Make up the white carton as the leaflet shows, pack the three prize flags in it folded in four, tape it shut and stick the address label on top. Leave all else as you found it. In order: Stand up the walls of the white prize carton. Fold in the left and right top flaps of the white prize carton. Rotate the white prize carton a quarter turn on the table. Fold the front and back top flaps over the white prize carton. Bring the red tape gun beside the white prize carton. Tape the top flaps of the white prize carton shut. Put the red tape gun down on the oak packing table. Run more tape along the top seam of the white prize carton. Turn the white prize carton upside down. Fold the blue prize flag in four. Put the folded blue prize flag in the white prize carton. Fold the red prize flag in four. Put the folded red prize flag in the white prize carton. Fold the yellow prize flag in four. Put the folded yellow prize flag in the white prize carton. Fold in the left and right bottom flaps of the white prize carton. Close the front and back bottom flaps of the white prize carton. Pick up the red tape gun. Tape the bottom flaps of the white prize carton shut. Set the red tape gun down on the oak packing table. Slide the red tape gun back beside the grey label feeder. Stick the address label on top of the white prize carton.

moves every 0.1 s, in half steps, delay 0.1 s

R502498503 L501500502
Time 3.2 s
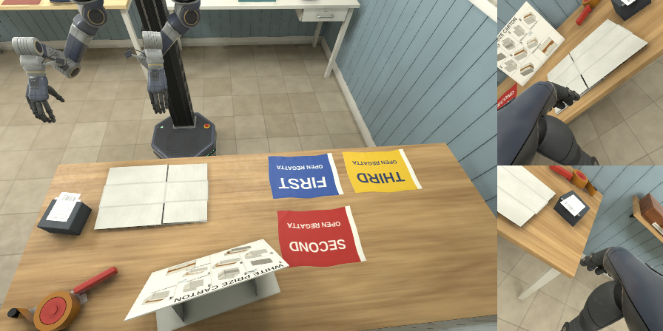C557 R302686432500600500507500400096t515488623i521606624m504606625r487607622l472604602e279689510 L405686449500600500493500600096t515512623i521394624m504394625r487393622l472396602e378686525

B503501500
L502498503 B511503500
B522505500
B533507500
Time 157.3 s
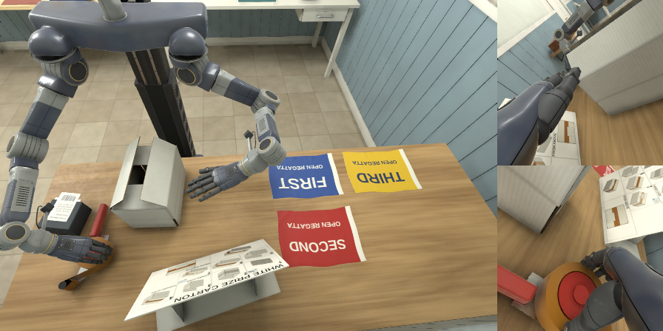C557 R369723300500600499600500502096t513489623i521604624m504604625r487600622l473596607e318667368 L478682343472596492591529530030t556396574i527357597m504347602r482355597l460376584e519663425

R506512531503492500500t504545503m500486501
hold
R499512508502498499500
hold
hold
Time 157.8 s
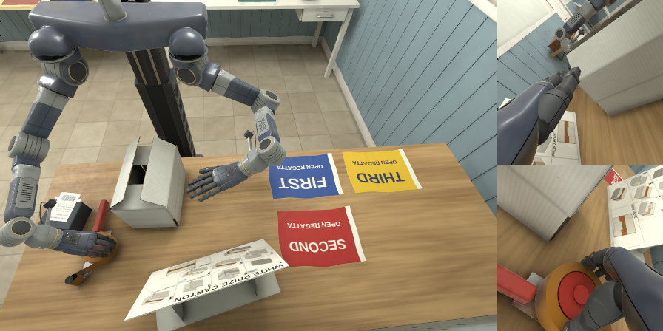C557 R370723303500600499600500506096t514489623i521605624m504605625r487600622l473596607e317669370 L478682343472596492591529530030t556396574i527357597m504347602r482355597l460376584e519663425

R499508518
R498504527
R497502522t505545503i499477504r500495501
hold
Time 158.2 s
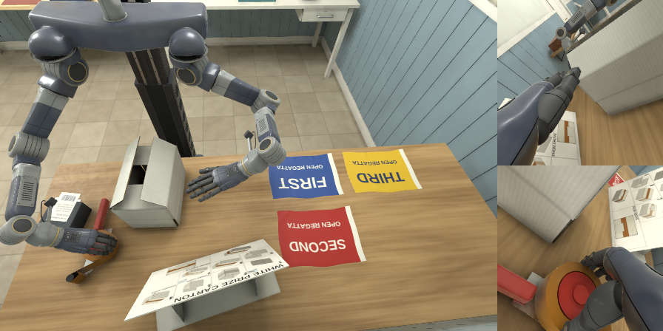C557 R370723306500600499600500507096t514489623i521605624m504605625r487600622l473596607e315670372 L478682343472596492591529530030t556396574i527357597m504347602r482355597l460376584e519663425

hold
hold
B496500500
B485500500
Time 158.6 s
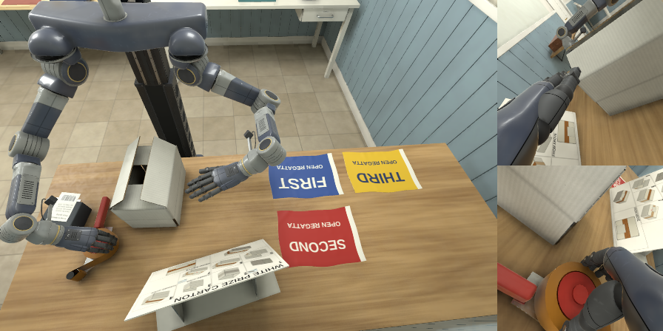C557 R370723307500600499600500507096t515489623i520605624m504604625r487600622l473596607e315671372 L478682343472596492591529530030t556396574i527357597m504347602r482355597l460376584e519663425

B470500500
Rt502545503 B457500500
Lr501500500 B449500500
B446500500
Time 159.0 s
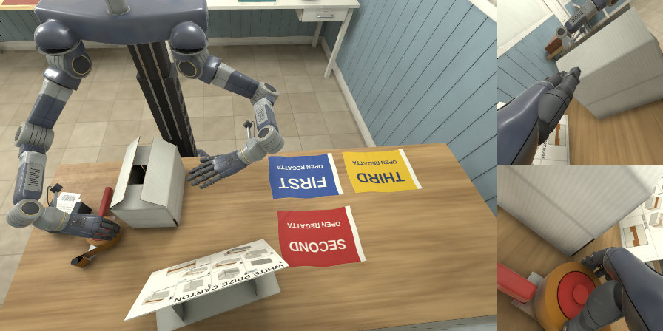C557 R369723321500600500600500507096t515489624i520605624m504604625r487600622l473596607e314671384 L477682357472596492591529530030t556396574i527357597m504347602r482355597l460376584e518663437

B449500499
B459500499
B472500500
Rt501544503 B487500500
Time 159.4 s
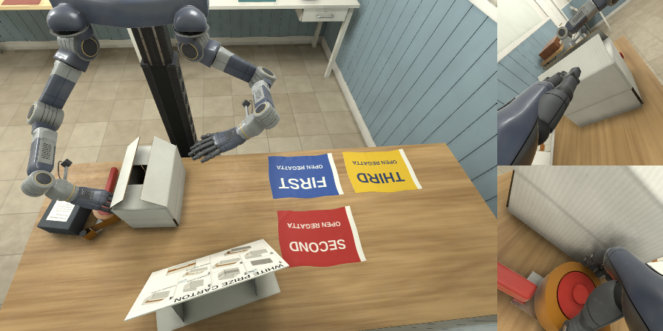C557 R367723343500600499600500507096t515489624i520605624m504605625r487600622l473596607e313671406 L475682379472596491591529530030t556396574i527357597m504347602r483355597l460376584e516663458

hold
hold
Rt499544503
hold
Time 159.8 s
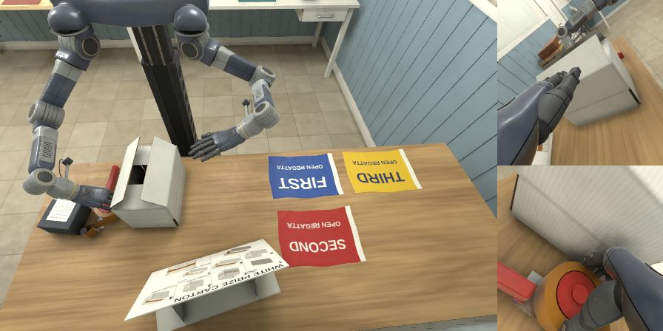C557 R367723344500600500600500507096t517489624i520605624m504604625r487600623l473596607e313670409 L476682379472596492591529530030t556396574i527357597m504347602r483355597l460376584e516663461

Rt497544502i500477504r501496501
hold
hold
hold
Rt497544502
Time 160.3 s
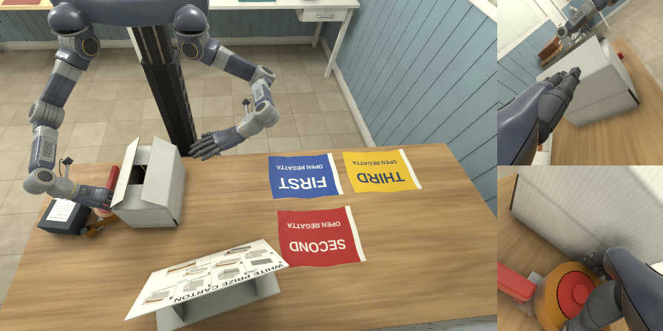C557 R367723344500600500600500506096t516490624i520605624m504605625r487600623l473596607e312671409 L475682380472596492591529530030t556396574i527357597m504347602r483355597l460376584e516663462

R498498504
R498498517
R497500535
R495500546
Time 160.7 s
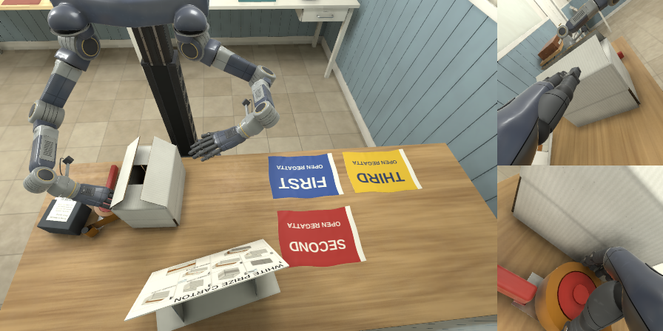C557 R367723346500600500600500506096t512490623i521605624m504605625r487601623l473596607e311671411 L475682380472596492591529530030t556396574i527357597m504347602r483355597l460376584e516663462

R493500550
R494500548
R495500546t502543503
R495500546e481514532
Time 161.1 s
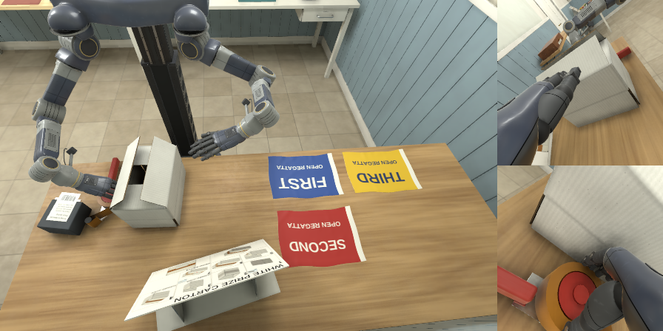C557 R366723356500600499600500507096t512490623i521605624m504605625r487601623l473596607e307677419 L475682380472596492591529530030t556396574i527357597m504347602r483355597l460376584e516663462

R494500545
R494500545
R495500546502500499500t503543503
R492500546
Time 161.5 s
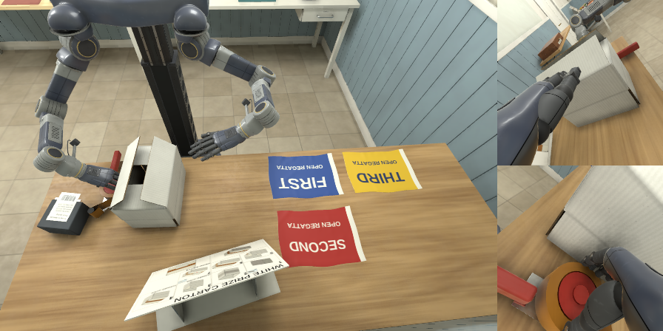C557 R365723366500600500600500507096t512489623i521605624m504605625r487601623l473596607e303680426 L475682380472596492591529530030t556396574i527357597m504347602r483355597l460376584e516663462

R490500546
R487500545t504543503i499478504
R484500542e488512537
R482500542
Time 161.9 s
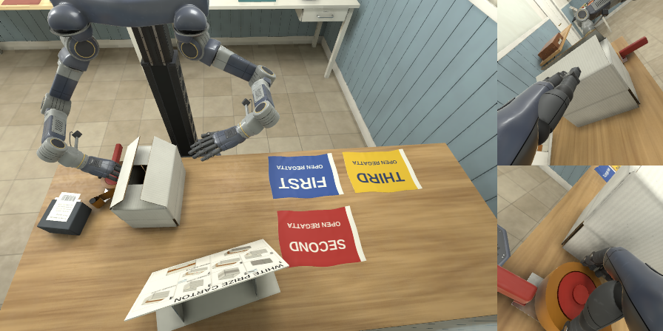C557 R363723377500600500600500507096t514489623i521605624m504605625r487600623l473596607e300685437 L475682380472596492591529530030t556396574i527357597m504347602r483355597l460376584e516663462

R480500543
R482500542
R482500542
R486500528
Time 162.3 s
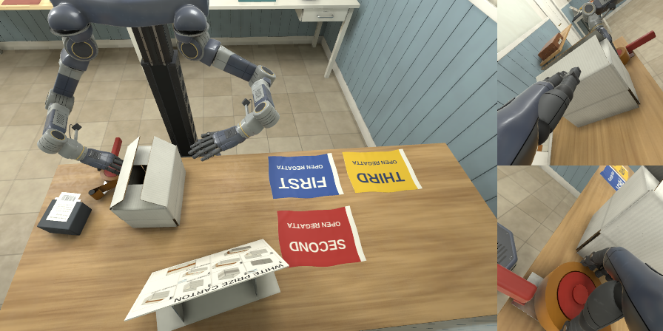C557 R359723385500600500600500507096t514489623i521605624m504605625r487600623l473596607e299687445 L475682380472596492591529530030t556396574i527357597m504347602r483355597l460376584e516663462

R496500511
hold
hold
Rt502537504i499481504m500488501
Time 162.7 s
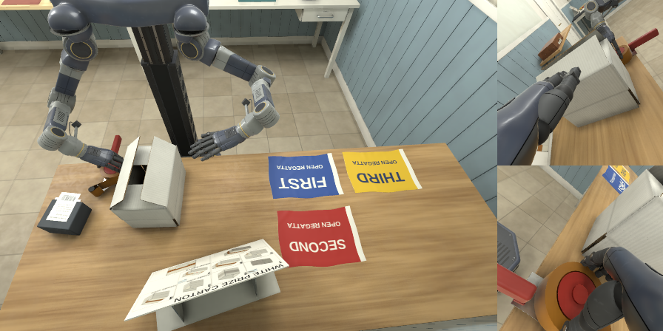C557 R358723387500600500600500507096t515489623i521605624m504605625r487600623l473596607e299689448 L475682380472596492591529530030t556396574i527357597m504347602r483355597l460376584e516663461

Rt500515503i500492502m500495500r500498500
Rt500499500i500501500m500501500r500501500
Rt500498500i500502499m500502500r500502500l500502499
R498500501t500498499i500503498m500503499r500503500l500503499
Rt500497498i500504497m500504498r500504499l500504498
Rt500490494i500512492m500510494r500513494l499513492
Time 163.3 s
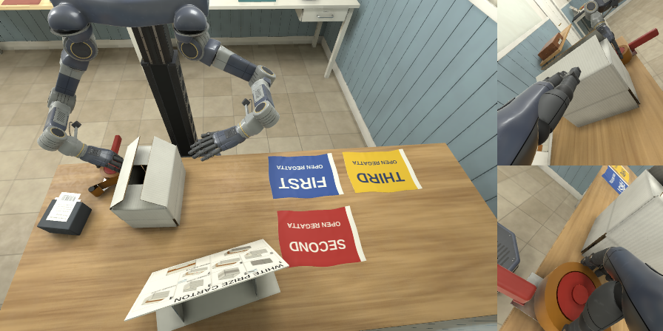C557 R358723387500600500600500507096t515486622i521606624m504607625r487602623l473597606e299689448 L475682380472596492591529530030t556396574i527357597m504347602r483355597l460376584e516663461

Rt500491495i500514490r500513494l500513492
Ri500508493r500509495
Rt500499499i500501499r500504498l500506495
Ri500498502
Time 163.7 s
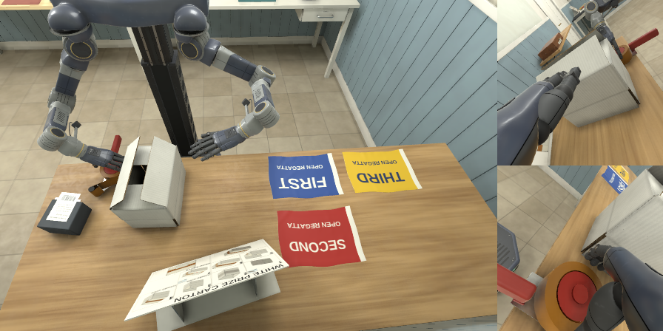C557 R358723387500600500600500507096t515477617i521618615m504616619r487616617l472611598e299689448 L475682380472596492591529530030t556396574i527357597m504347602r483355597l460376584e516663461

Ri500498502
Rl499503498
hold
hold
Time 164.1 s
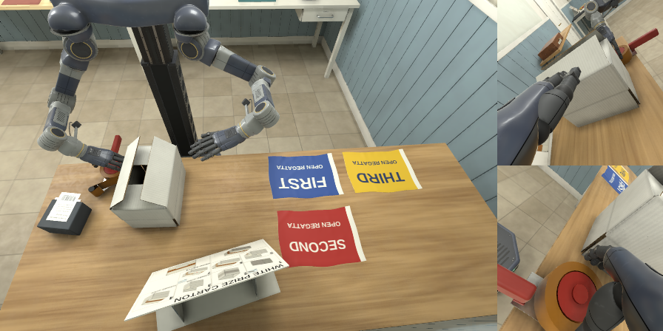C557 R358723387500600500600500507096t515478617i521617617m504617619r487617616l473612597e299689448 L475682380472596492591529530030t556396574i527357597m504347602r483355597l460376584e516663461

R498478504
R498454504
R494450509
R490456520e483486501
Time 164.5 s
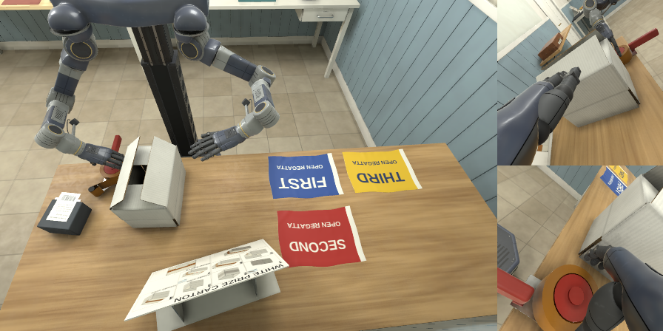C557 R358718387500600500600500506096t515478617i521616618m504617619r487617616l472614595e298688447 L475682380472596492591529530030t556396574i527357597m504347602r483355597l460376584e516663461

R484466532
R480476543
R480480546
R478482547
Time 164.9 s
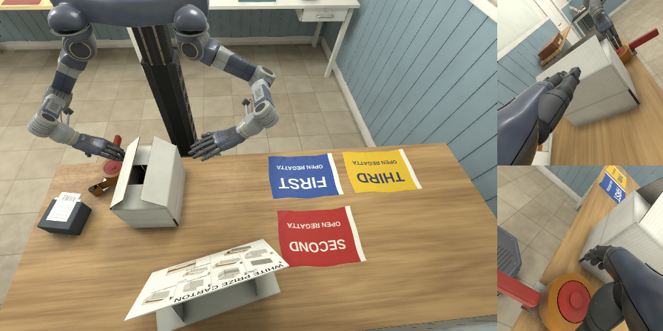C557 R354710395500600500600500506096t515478617i521616618m504617619r487617616l472614595e295687453 L475682380472596492591529530030t556396574i527357597m504347602r483355597l460376584e516663461

R477482545
R478482544
R480482546e484488538
R480482543e471476537
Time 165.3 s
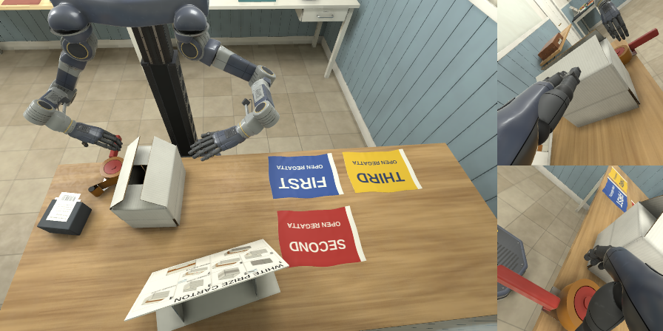C557 R350706404500600500600500506096t515478617i521616618m504617619r487617616l472614595e295688461 L475682380472596492591529530030t556396574i527357597m504347602r483355597l460376584e516663461

R485490527e481482522
Re494494505
hold
hold
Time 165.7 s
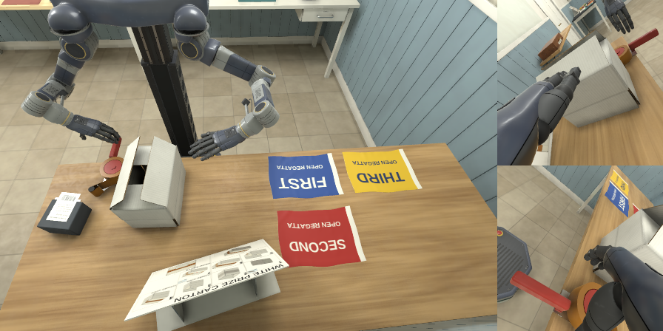C557 R347704409500600500600500507096t515478617i521616618m504617619r487617616l472614595e292685466 L475682380472596492591529530030t556396574i527357597m504347602r483355597l460376584e516663461

hold
R500498503
Rt505503502i501501500
Rt532522505i502509495m500506500r500502499
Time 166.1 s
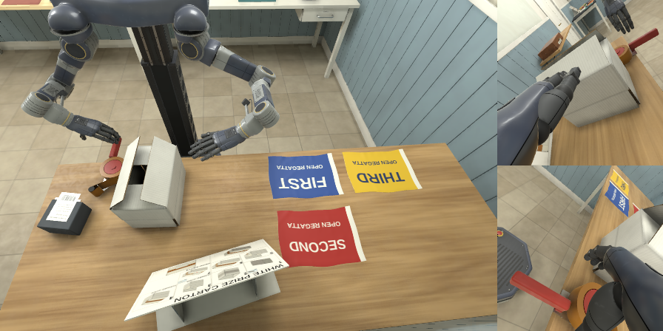C557 R348704409500600500600500507096t515478617i521616618m504617619r487617616l472614595e291684466 L475682380472596492591529530030t556396574i527357597m504347602r483355597l460376584e516663461

Rt557554496i503516490m500519496r499510495l498502498
Rt556583476i504519486m500528489r497520489l493506494
Rt521594457i504517485m500525487r496521486l490507492
Rt487574461i503511489m500514490r497513490l490509489
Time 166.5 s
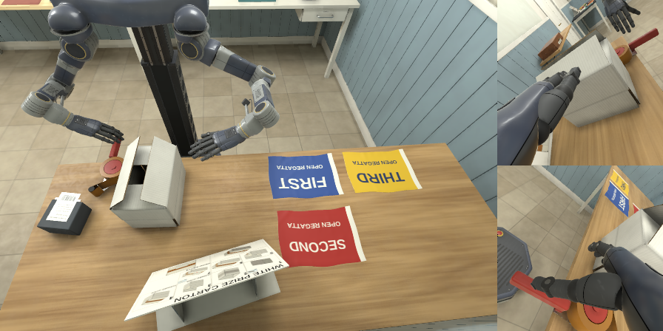C557 R348704409500600500600500507079t582544606i525635605m504642612r485633608l468616594e291684466 L475682380472596492591529530030t556396574i527357597m504347602r483355597l460376584e516663461

Rt477540478m500506495r498508493l494505493
Rt488512495i500499501m500502498r499504496
Rt495502500i499483512m500491507r500498502l499501499
Rt500498502i497459515m501466515r502479513l501493505
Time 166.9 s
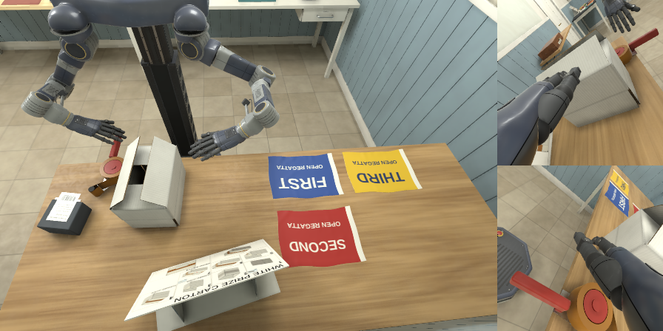C557 R348704409500600500600500507032t563599576i527641599m504651604r482644599l461620589e291684466 L475682380472596492591529530030t556396574i527357597m504347602r483355597l460376584e516663461

Rt501497503i497450506m501447510r503454514l504473511
Rt500498502i498460495m501452499r504445503l506457505
Rt497500501i499480494m500471495r502460493l506460496
Rt501499500i500492497r501481493
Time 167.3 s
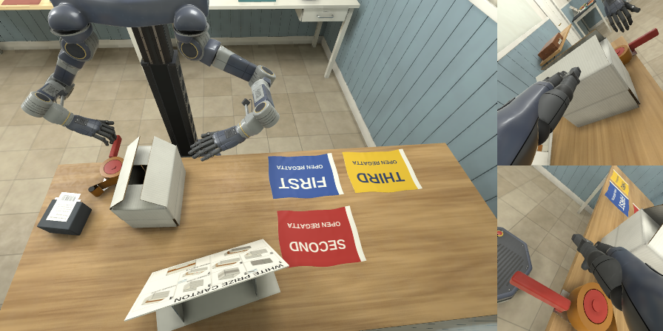C557 R348704409500600500600500507000t563598579i523585607m505593615r486589611l466583598e291684466 L475682380472596492591529530030t556396574i527357597m504347602r483355597l460376584e516663461

Rt503498501i500497498m500494497r500494497l501492496
Rt503498501l500498498
Rt504496502i500501501l500499499
Rt517474513i500513506m500506501r500503501
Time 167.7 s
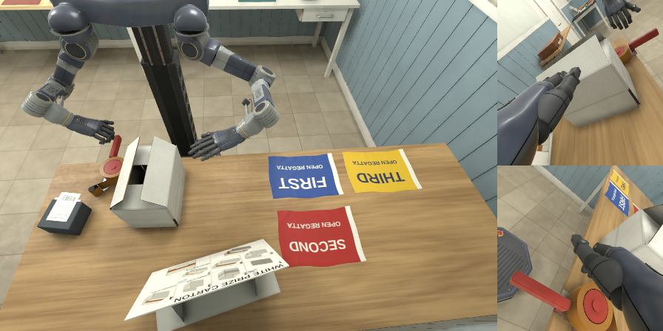C557 R348704409500600500600500507000t565595580i523581605m505584611r487578606l468569591e291684466 L475682380472596492591529530030t556396574i527357597m504347602r483355597l460376584e516663461

Rt514439529i499531507m500521502r500512504l501509506
Rt487409534i498540501m499530502r500533505l502530508
Rt445400517i498533495m499535496r501541500l501547497
Rt438426499m499521495r501532496l501540488
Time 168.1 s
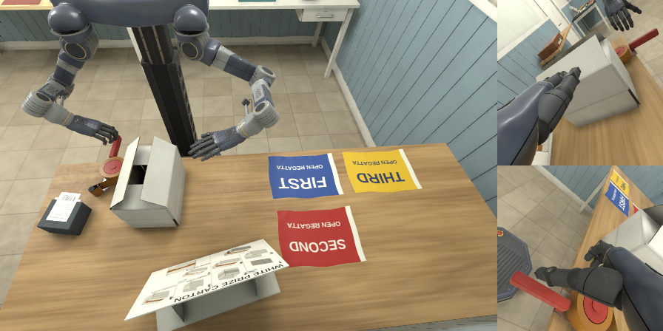C557 R348704409500600500600500507078t570521615i522618611m504610614r487602612l469590600e291684466 L475682380472596492591529530030t556396574i527357597m504347602r483355597l460376584e516663461

Rt458460488i500507497m500514495r501517494l500523486
Rt486484491r500510495
Rt495494495i500501500
R502502496t497503502i500494506m500495505r500497504l502498503
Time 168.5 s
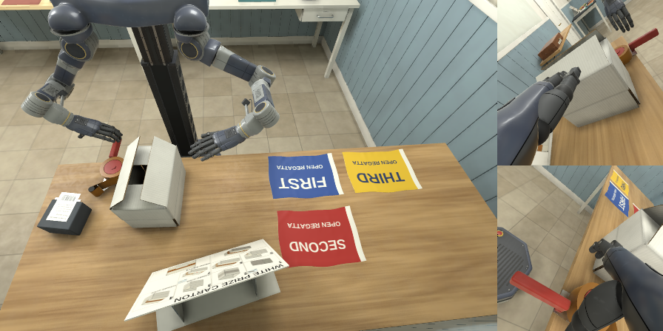C557 R348704409500600500600500507096t518464609i521630607m504630609r487629605l469623586e291684466 L475682380472596492591529530030t556396574i527357597m504347602r483355597l460376584e516663461

R510512480t497504502i500496504m500497503r500497503l501499502
R518518464t498504502i500496503m500496503r500496504l501498502
R523520457t499504501i500498501m500499500
R521522459t500500499m500499501
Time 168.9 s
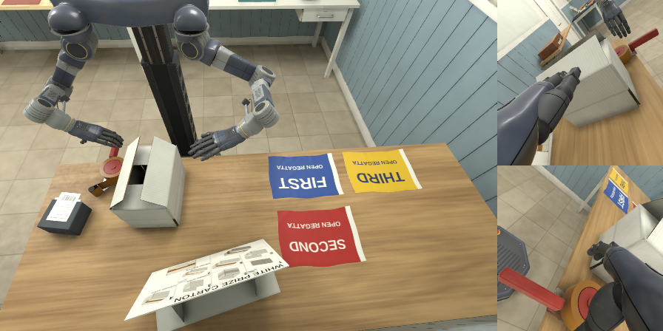C557 R350707403500600501600500507096t515468611i521625611m504626612r488627609l471621588e292685461 L475682380472596492591529530030t556396574i527357597m504347602r483355597l460376584e516663461

R521520459t500503502r500498502l500499502
R521520459t500507504i500495502m500497501r500496503l501498503
R521522459t500501502i500497503m500496503l501499502
R518524461t500502502i500497503m500495504r500496502l501497503
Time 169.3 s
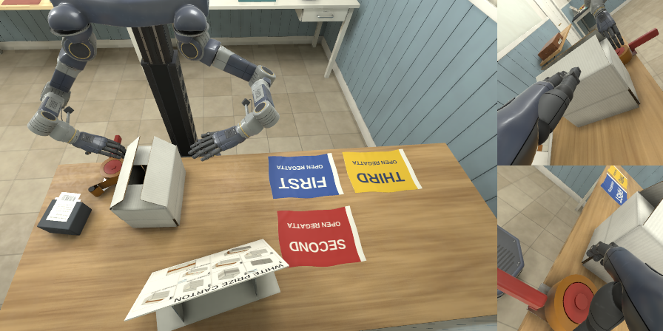C557 R355712394500600501600500507096t515473613i521621613m504624613r488623611l471620590e293685452 L475682380472596492591529530030t556396574i527357597m504347602r483355597l460376584e516663461

R514532469
R510542480t500502501i500497503m500497503r500497502l500497503
R504548492t500502501l500498502e510508503
R500544500t500502501i500498501
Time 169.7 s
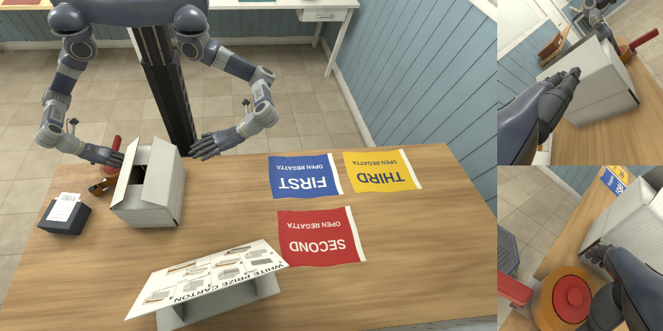C557 R358720387500600501600500507096t515474615i521619616m504619618r488620614l472616593e296686446 L475682380472596492591529530030t556396574i527357597m504347602r483355597l460376584e516663461

R500524503t500505502i500495502m500497501
R500506503t500501501i500499500m500499500
hold
Ri500502499
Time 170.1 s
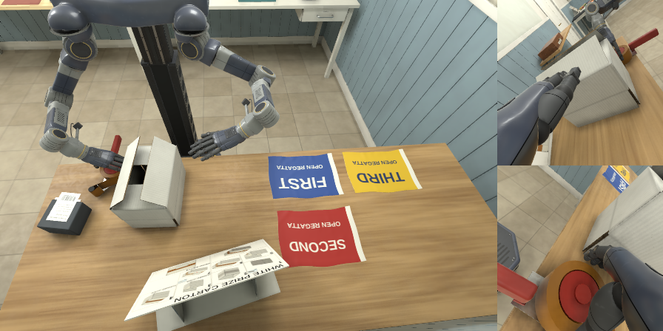C557 R358725387500600500600500507096t515477617i521616618m504617619r488619614l472616594e297687448 L475682380472596492591529530030t556396574i527357597m504347602r483355597l460376584e516663462

hold
Ri500499501m500499501r500499501l500498501
Rt500505503i500495503m500495503r500495503l500495504
Ri500495503m500495503r500495503
Ri500495503m500495503r500495503l500495504
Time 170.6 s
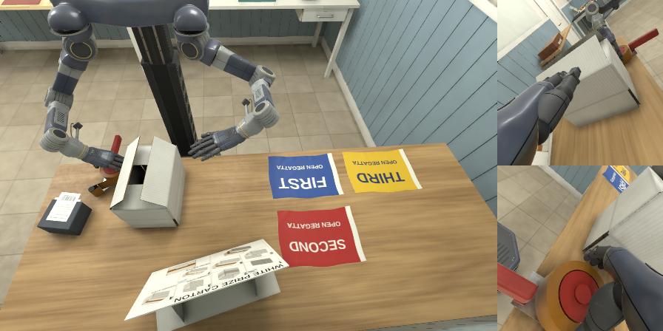C557 R358725387500600500600500507096t515479618i521614619m504615620r488616616l472612596e297687448 L475682380472596492591529530030t556396574i527357597m504347602r483355597l460376584e516663461

Ri500496503m500496503r500496503l500495504
Ri500496503m500496503r500496503l500495504
Rt500502501i500494503m500495503r500495503l500495503
Rt500505503i500493503m500494502r500494502l500495503
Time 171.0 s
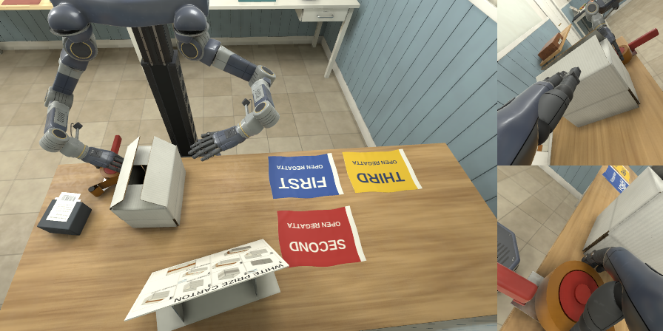C557 R359725387500600500600500507096t515482620i521610623m504609624r488610620l472606601e297687448 L475682380472596492591529530030t556396574i527357597m504347602r483355597l460376584e516663461

Ri500494502m500494501r500494501
Rt500505502i500499500m500495500r500495500l500499501
Rt500502501m500496500r500495500
Rt500513504i500495502m500498500l501498501
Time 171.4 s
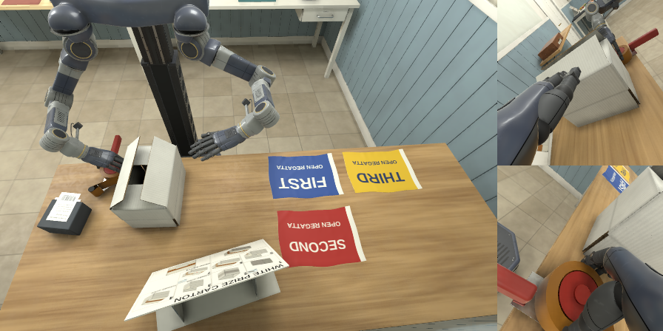C557 R359724387500600500600500507096t515484622i521606624m504604625r488603621l471603603e297687448 L475682380472596492591529530030t556396574i527357597m504347602r483355597l460376584e516663462

Rt500529506i500486504m500493501
Rt501544505i499478505m500489501
Rt501545504i499476505m500487501
Ri499476505m500486501r500499500
Ri499475505r500493501
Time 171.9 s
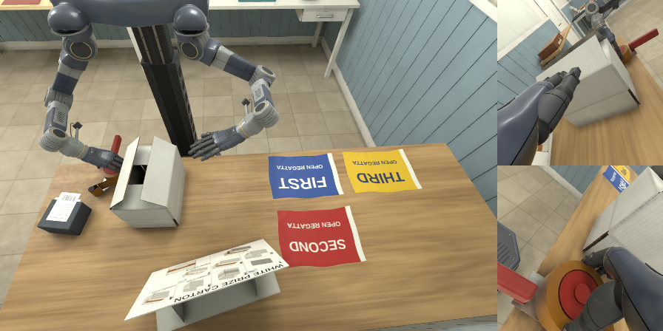C557 R358724387500600500600500506096t515488623i521607624m504605625r488601621l472600604e297687448 L475682380472596492591529530030t556396574i527357597m504347602r483355597l460376584e516663461

hold
Rr500495501
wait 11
Rt501542504m500485501
hold
hold
R502498496
R502492489
R502486486
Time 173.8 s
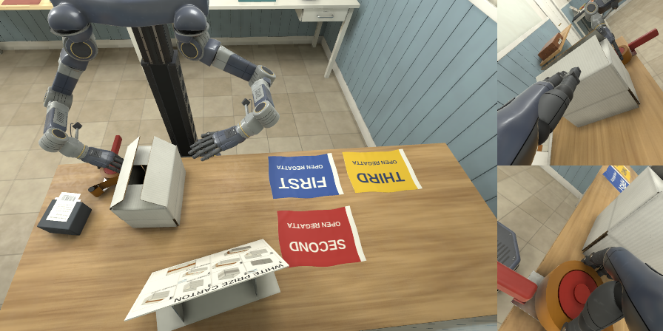C557 R359724386500600500600500507096t516487623i521606624m504604626r487599622l472600604e297687447 L475682380472596492591529530030t556396574i527357597m504347602r483355597l460376584e516663461

R500484487
R500484490t499542504i499475505r501496501
R500480490
R500480487
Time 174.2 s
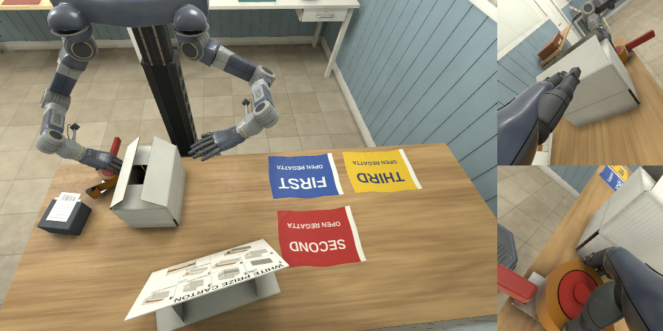C557 R359721383500600500600500507096t515487623i521606624m504604626r487600622l472600604e297685444 L475682380472596492591529530030t556396574i527357597m504347602r483355597l460376584e516663462

R502486489
R501490494
hold
hold
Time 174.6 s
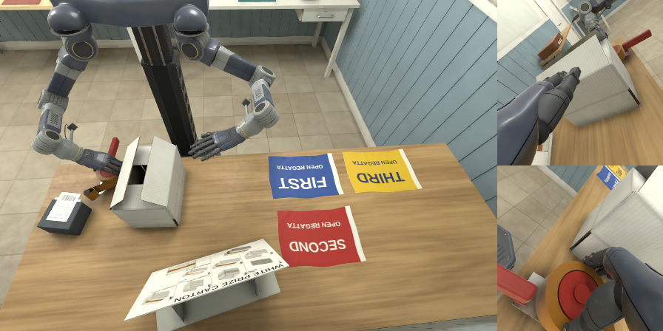C557 R359719381500600500600500507096t515487623i521606624m504604626r488600622l472600604e296684441 L475682380472596492591529530030t556396574i527357597m504347602r483355597l460376584e516663462

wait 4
Rt499541504r501495501
hold
hold
hold
R509476508
R515454513
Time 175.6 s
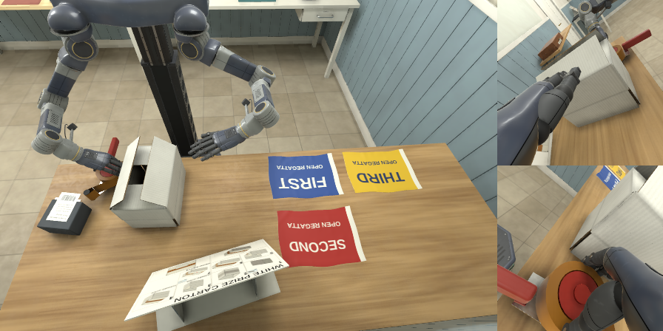C557 R359719381500600500600500507096t514487623i521606624m504604626r488599622l472600604e296684441 L475682380472596492591529530030t556396574i527357597m504347602r483355597l460376584e516663462

R514446512
R511444504e489476476
R503442498
R500444493
